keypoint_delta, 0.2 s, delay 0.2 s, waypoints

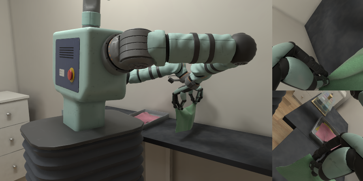R 186 285 1085, 0 100 0, -74 0 67, 0, tips 15 40 100, 18 50 104, 4 32 102. L 289 287 1209, 10 99 10, -84 2 55, 0, tips 12 -29 105, 17 -38 104, 3 -37 104. Base. Camera 429, 0 18 98, 100 2 0

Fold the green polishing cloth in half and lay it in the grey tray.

R499500501500499500500499499t500503498i500494498m500501500 L499500501t503482493i498511494m501503498 B477581501
